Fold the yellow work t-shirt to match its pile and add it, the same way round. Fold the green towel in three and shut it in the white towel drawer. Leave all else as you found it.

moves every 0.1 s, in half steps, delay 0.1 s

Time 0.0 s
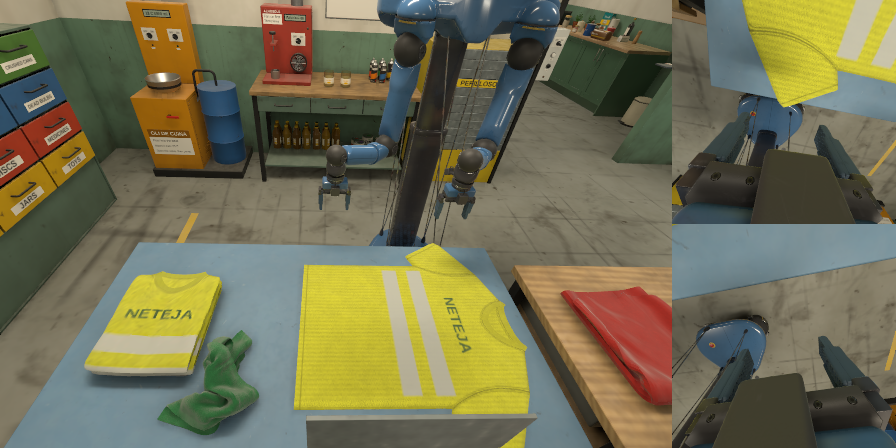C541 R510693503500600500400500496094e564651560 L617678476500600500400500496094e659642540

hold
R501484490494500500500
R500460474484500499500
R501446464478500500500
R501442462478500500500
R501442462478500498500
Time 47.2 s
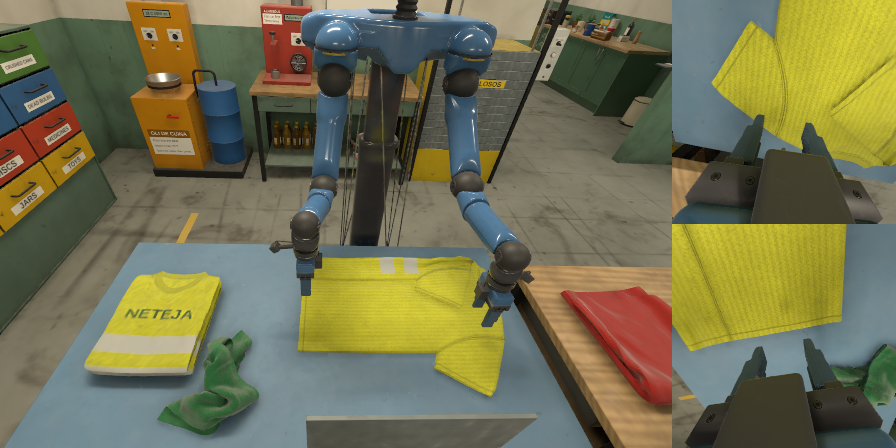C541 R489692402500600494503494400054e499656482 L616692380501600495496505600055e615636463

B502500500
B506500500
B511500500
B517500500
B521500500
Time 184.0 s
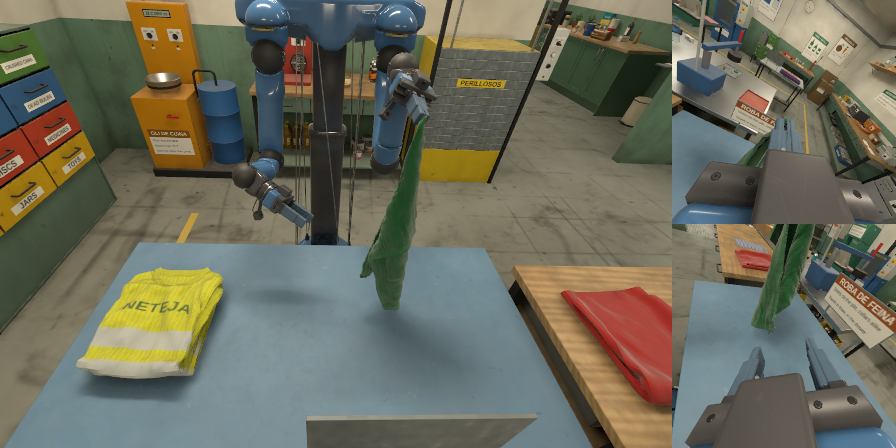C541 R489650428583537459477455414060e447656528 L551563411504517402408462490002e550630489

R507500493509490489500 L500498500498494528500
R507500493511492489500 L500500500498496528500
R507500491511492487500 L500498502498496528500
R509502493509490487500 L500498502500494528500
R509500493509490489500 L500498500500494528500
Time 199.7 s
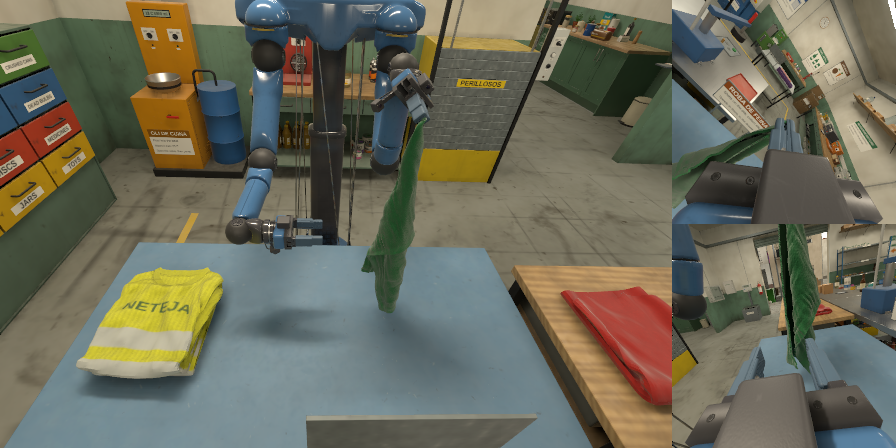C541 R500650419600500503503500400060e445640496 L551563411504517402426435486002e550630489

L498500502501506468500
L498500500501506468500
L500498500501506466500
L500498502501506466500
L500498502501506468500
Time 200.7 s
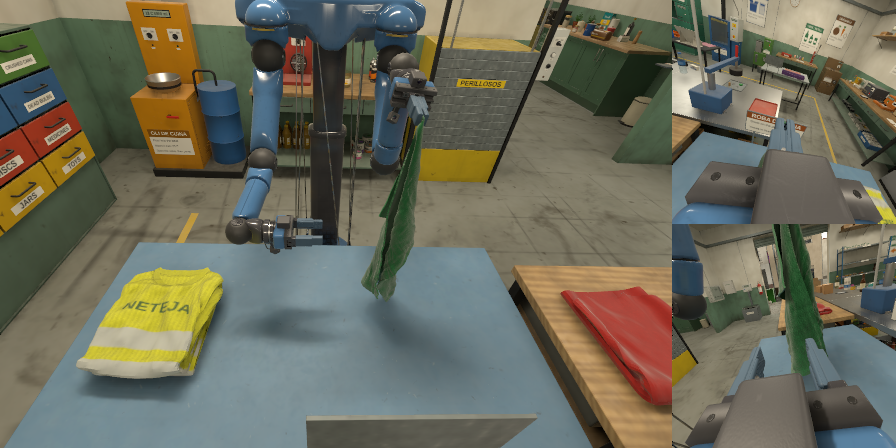C541 R500650419600500503503500400060e445640496 L551563411503517402400494495002e550630489

L500498500501506468500
L500498500501506468500
L500500502501506466500
L500500502499506466500
L500500502499506468500
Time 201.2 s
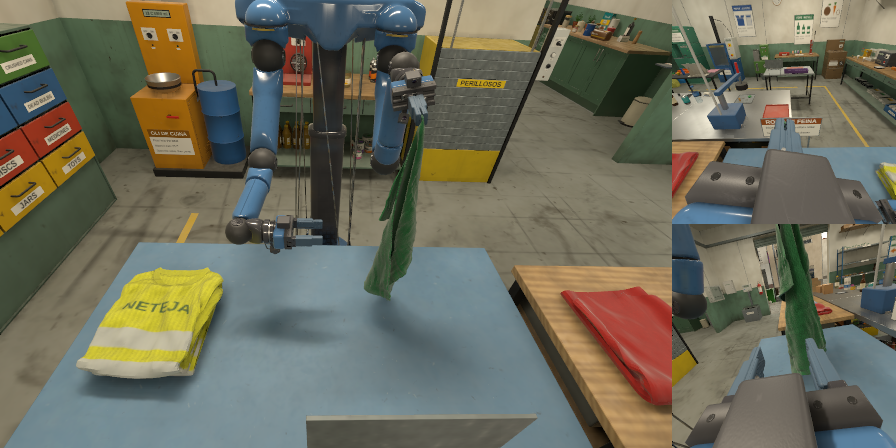C541 R500650419600500503503500400060e445640496 L551563411503518402403525501002e550630489

L500498502501506468500
L500498500501506468500
L500498500501504468500
L500500500501504468500
L498500502501506466500
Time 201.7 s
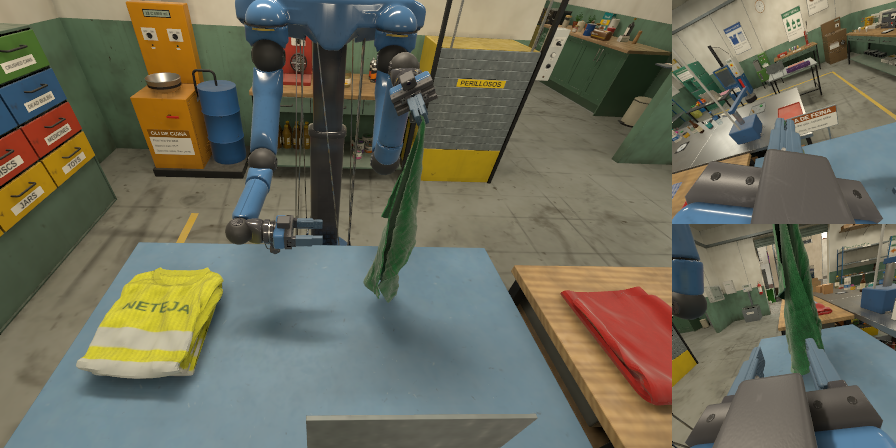C541 R500650419600500503503500400060e445640496 L551563411504518402416554507002e550630489

L498498502501506466500
L500498502499506468500
L500500500499506468500
L500500500501506468500
L500498502501506468500
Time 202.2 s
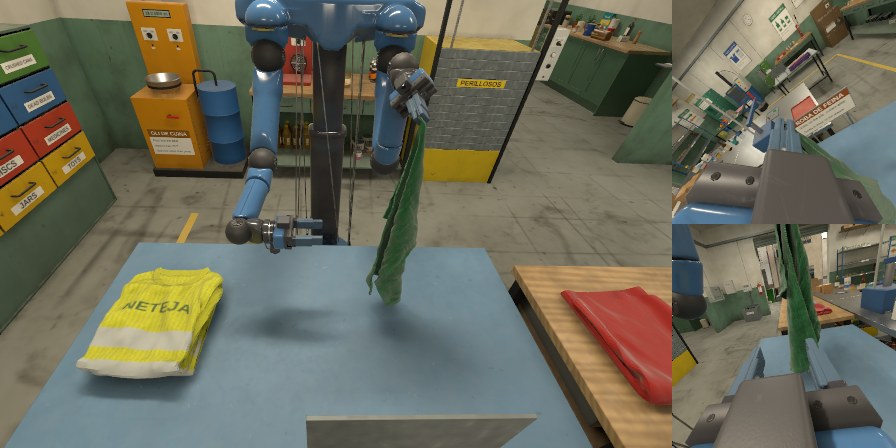C541 R500650419600500503503500400060e445640496 L551563411504517402437577511002e550630489

L500498502501506466500
L500498500501506466500
L500498500501506468500
L500500502501506468500
L500500502499506468500
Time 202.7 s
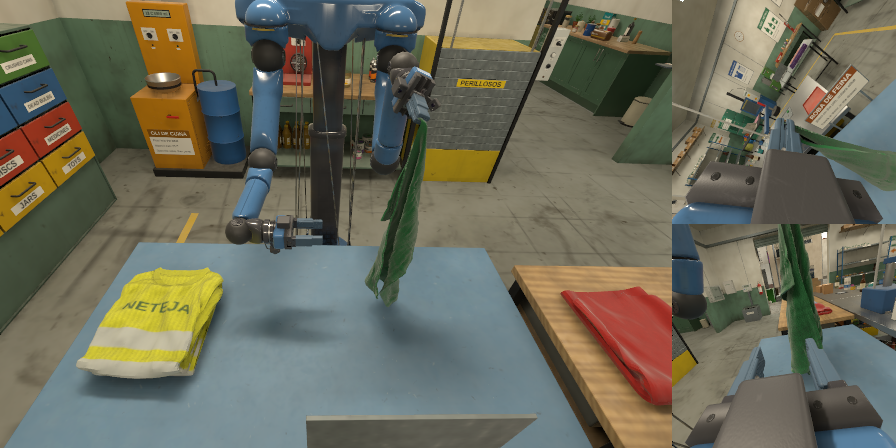C541 R500650419600500503503500400060e445640496 L551563411504518402466593516002e550629489

L500498502499506468500
L500498500501506468500
L500498500502506470500
L500500502500504480500
hold
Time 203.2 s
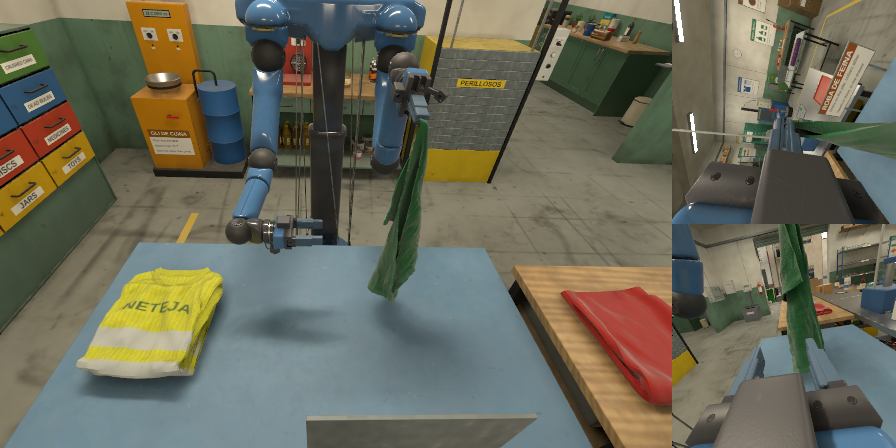C541 R500650419600500503503500400060e445640496 L551563411503518402496598518002e550630489

hold
L500498500
hold
hold
hold
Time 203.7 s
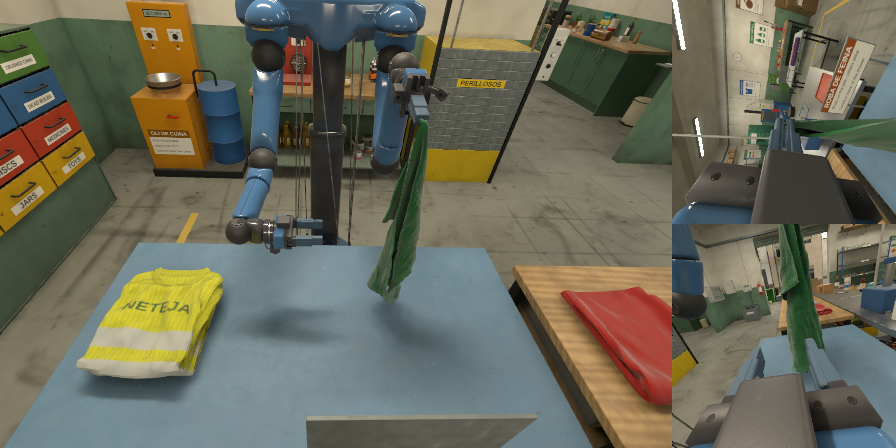C541 R500650419600500503503500400060e445640496 L551563411503518402499598518002e551630489

hold
hold
hold
hold
hold
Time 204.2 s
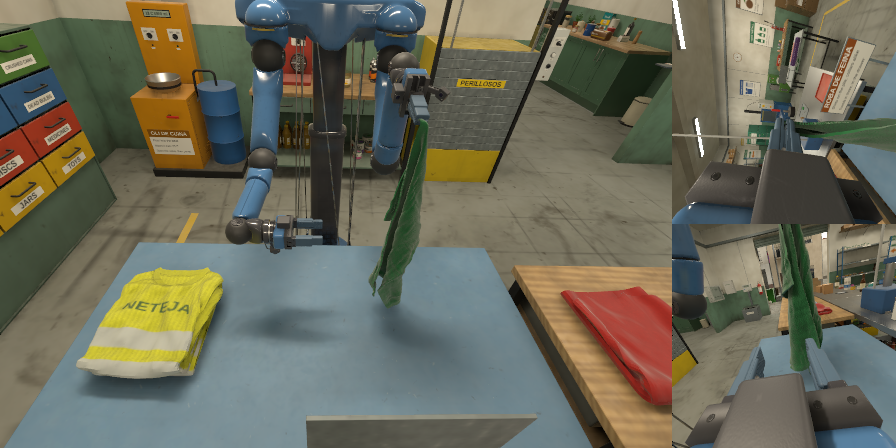C541 R500650419600500503503500400060e445640496 L551563411503518402499598518002e551630489

hold
hold
hold
hold
hold
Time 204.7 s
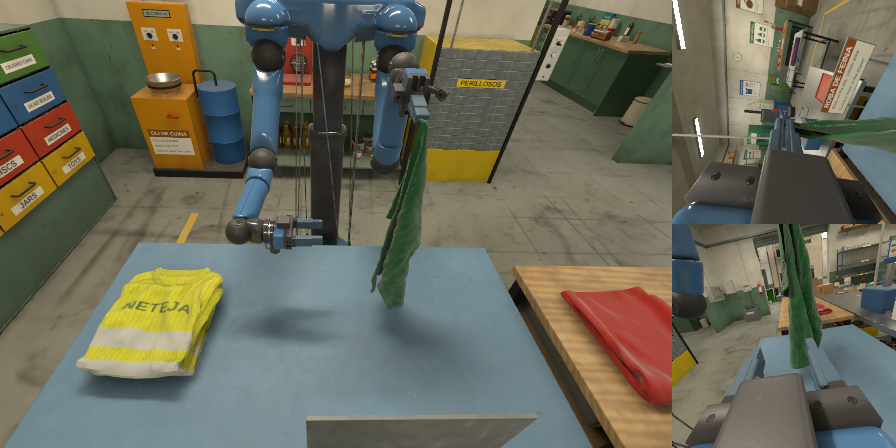C541 R500650419600500503503500400060e445640496 L551563411503518402499598518002e551630489

hold
hold
hold
hold
hold
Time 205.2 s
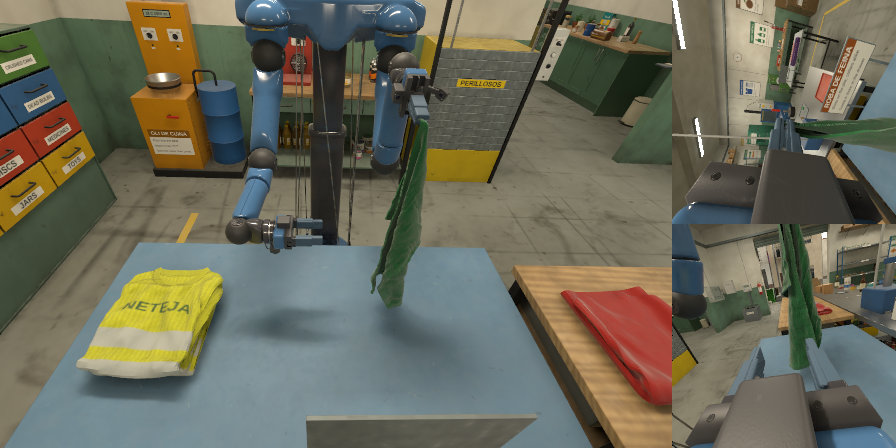C541 R500650419600500503503500400060e445640496 L551563411503518402499598518002e551630489

hold
hold
hold
hold
hold
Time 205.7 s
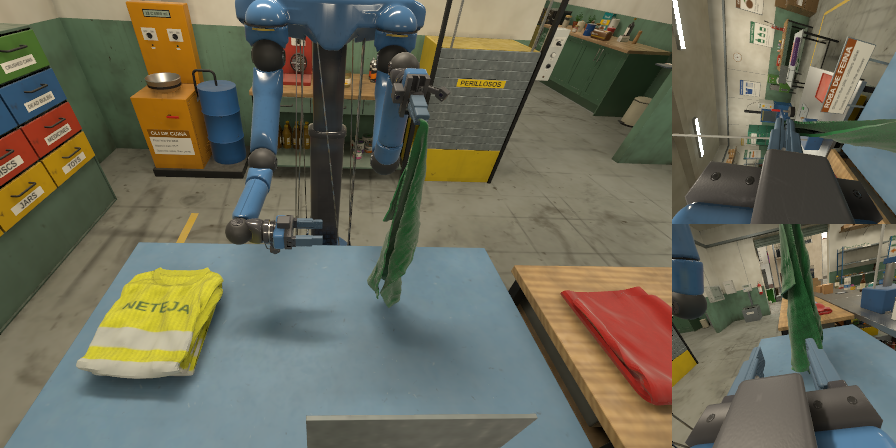C541 R500650419600500503503500400060e445640496 L551563411503518402499598518002e551630489

hold
hold
hold
hold
hold
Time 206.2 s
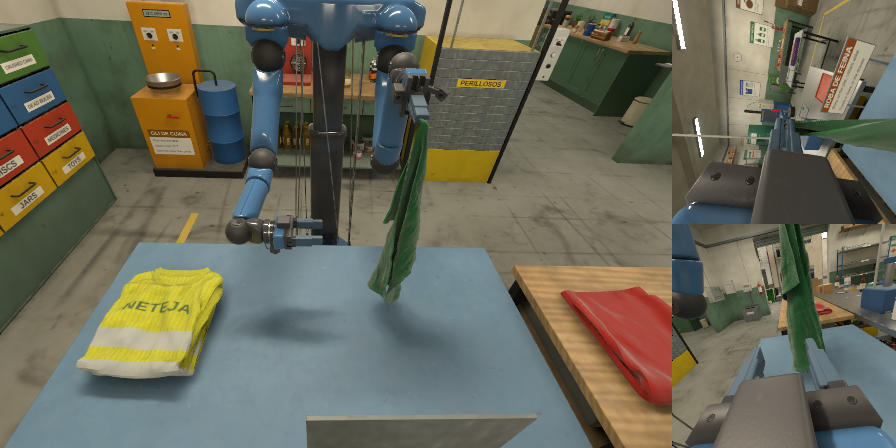C541 R500650419600500503503500400060e445640496 L551563411503518402499598518002e551630489

hold
hold
hold
hold
hold
hold
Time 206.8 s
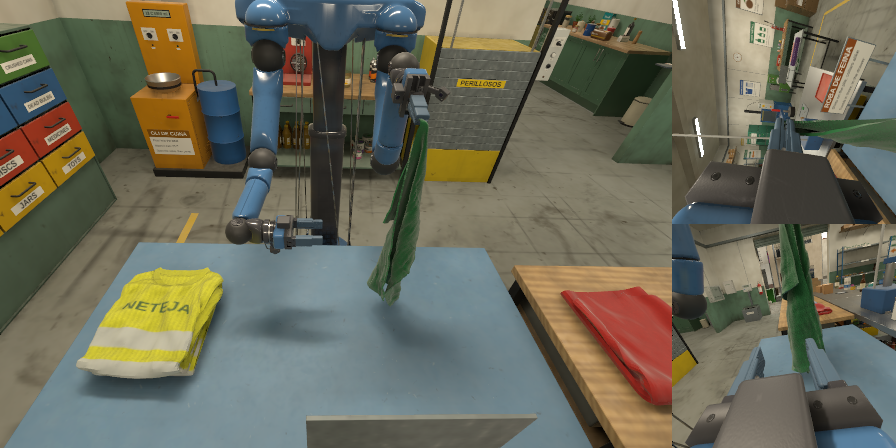C541 R500650419600500503503500400060e445640496 L551563411503518402499598518002e551630489

hold
hold
hold
hold
hold
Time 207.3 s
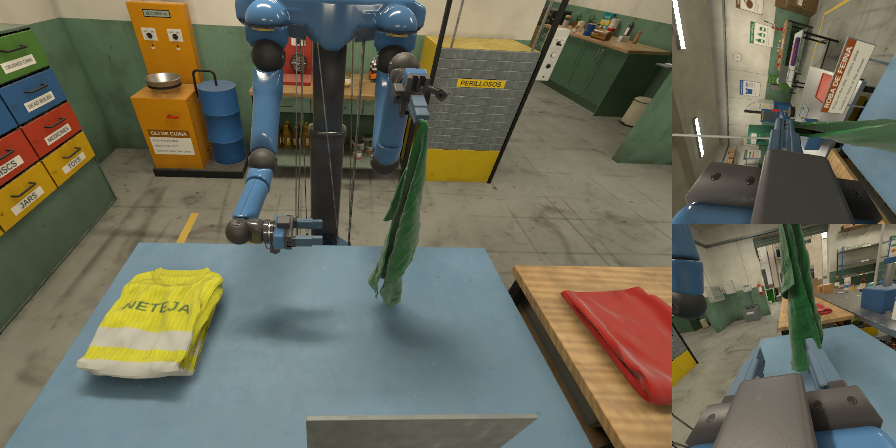C541 R500650419600500503503500400060e445640496 L551563411503518402499598518002e551630489

hold
hold
hold
hold
hold
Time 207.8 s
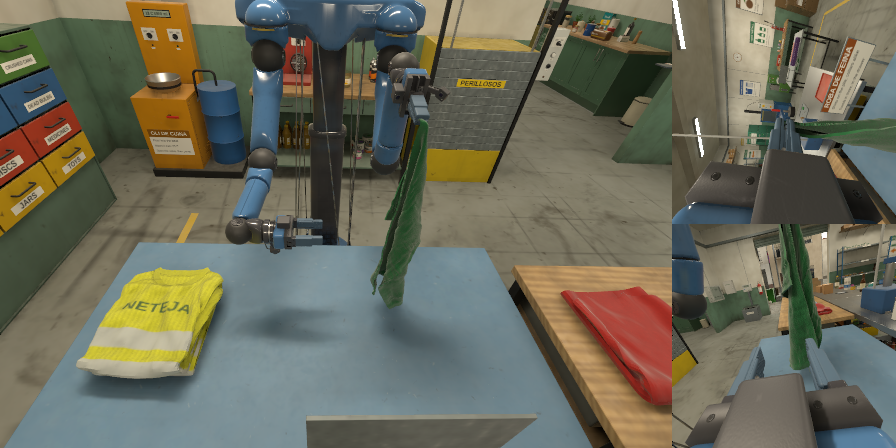C541 R500650419600500503503500400060e445640496 L551563411503518402499598518002e551630489

hold
hold
hold
hold
hold
hold
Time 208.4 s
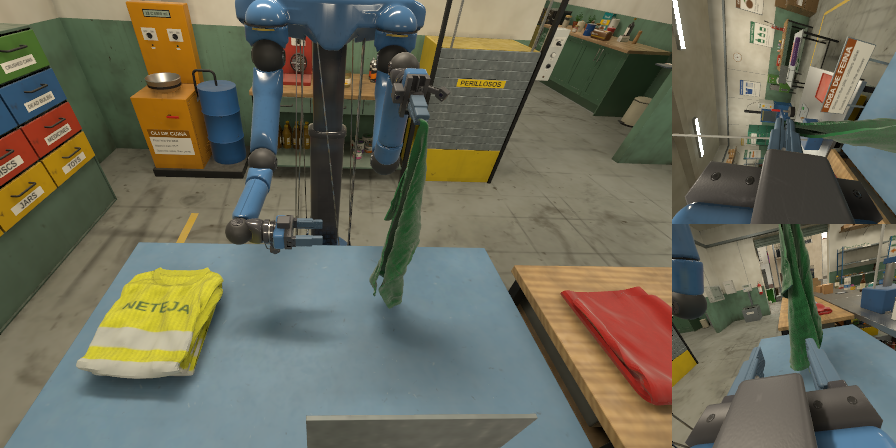C541 R500650419600500503503500400060e445640496 L551563411503518402499598518002e551630489

hold
hold
hold
hold
hold
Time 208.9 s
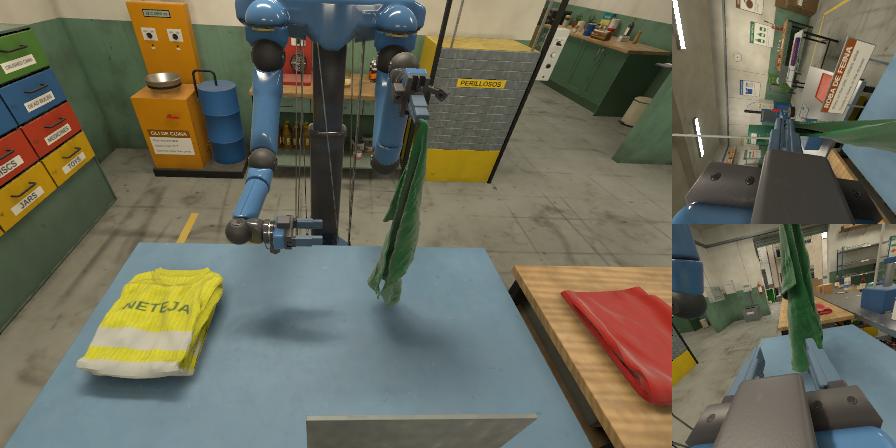C541 R500650419600500503503500400060e445640496 L551563411503518402499598518002e551630489

hold
hold
hold
hold
hold
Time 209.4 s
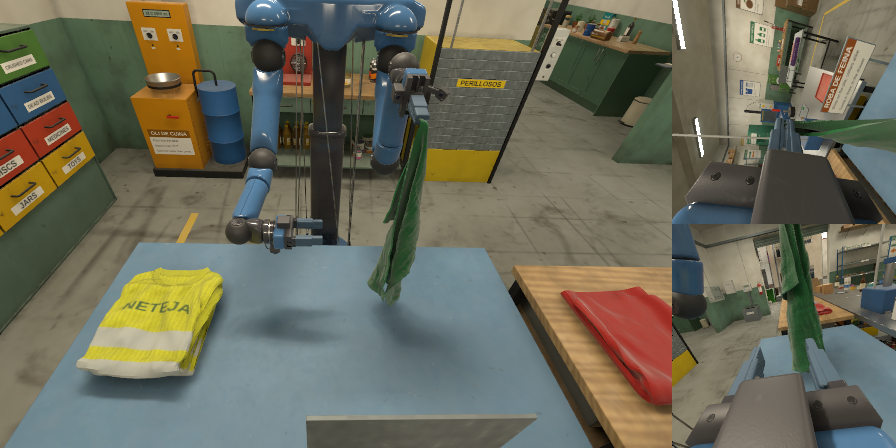C541 R500650419600500503503500400060e445640496 L551563411503518402499598518002e551630489

hold
R502494500500500500480 L500498502499502490500
R506490500 L500498502500504478500
R508488499 L500500502500504474500
R506488500 L500500500500504476500
R506488500 L498498500500504476500
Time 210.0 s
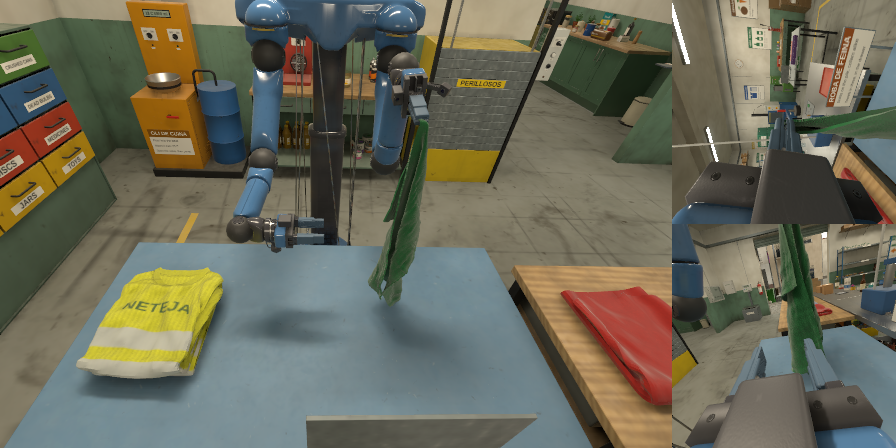C541 R501649418600500503503500400048e446640496 L551563411503517402515597518002e550630489

R506488501 L498498500502504476500
R506490501 L500498502502504476500
R506490500 L500498502500504474500
R506488500 L500498502500504476500
R506488500 L500500500500504476500
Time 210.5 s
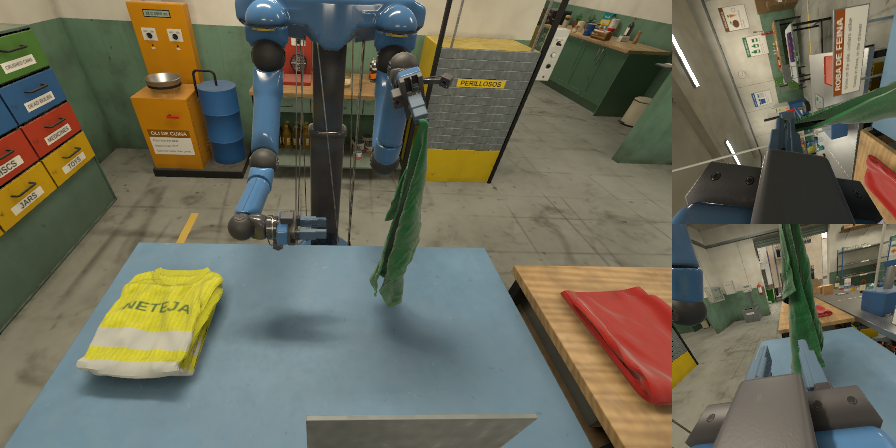C541 R503646418600500503503500400040e447640496 L551563411504518402538591518002e550630489

R506488500 L500500500500506476500
R506488500 L500500502500506476500
R506488501500498500500 L500498502500504476500
R506488501 L500498500500504476500
R506490500 L500498500500504476500
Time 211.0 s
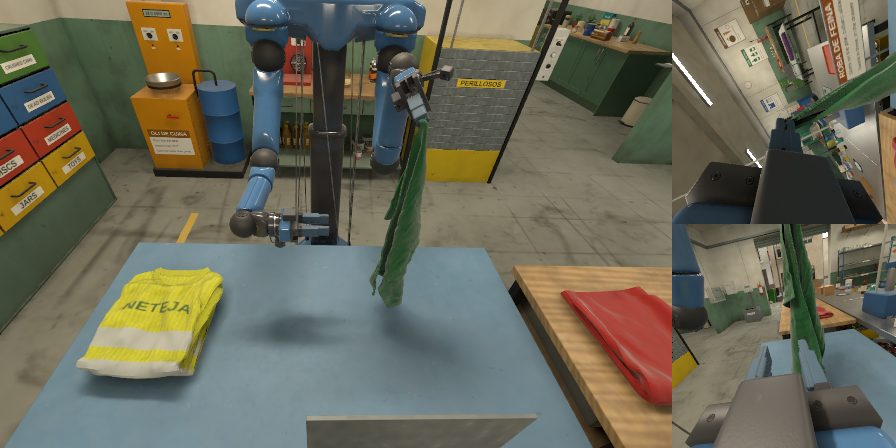C541 R505643418600500504504500400040e447640496 L551563411503518402558580516002e550630489

R506490500 L500498502500504474500
R506488500 L500498502502504474500
R506488501 L500500502502504476500
R506488501 L498500500500506476500
R506490501 L498498500500506476500
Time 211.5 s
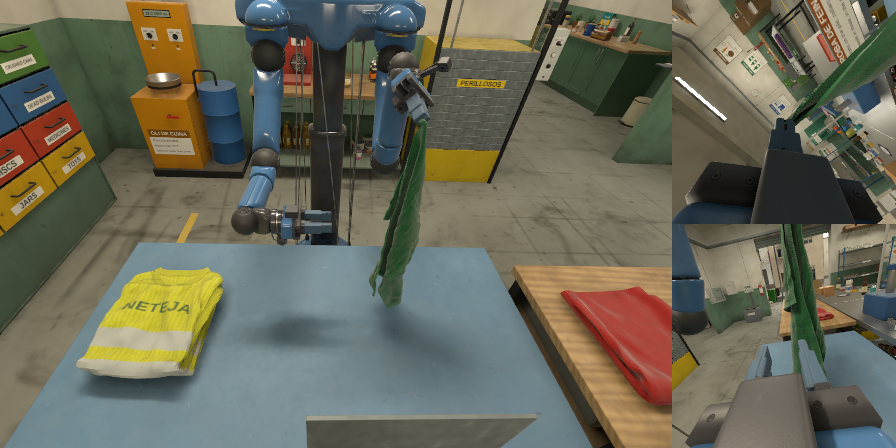C541 R506640418600500504504500400040e448639495 L551563411504518402576563514002e550630489

R508490499 L500498502500504476500
R508488499 L500498502500504476500
R506488500 L500500500500504476500
R506488500 L500500500500504476500
R506488500 L500498502500504476500
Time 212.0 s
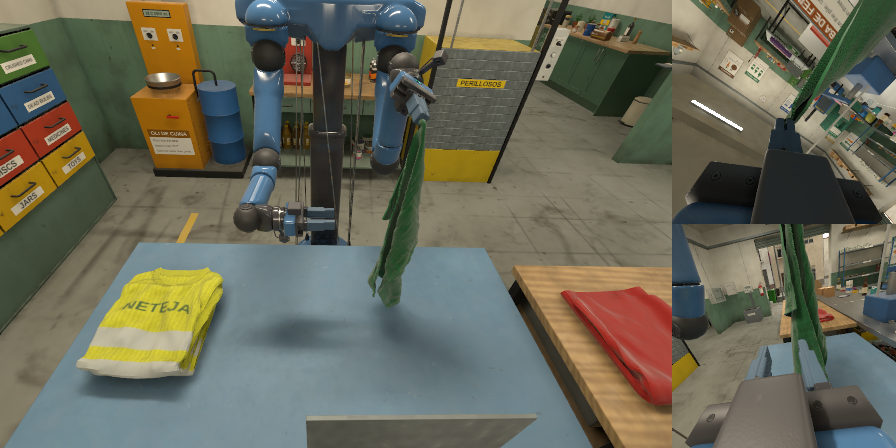C541 R508637418600500504504500400040e449639495 L551563411504518402589544511002e550630489

R506488500 L500498502500504476500
R506488501 L500498502500506474500
R504490502 L500498500500504476500
R502494500 L500498500501502486500
hold
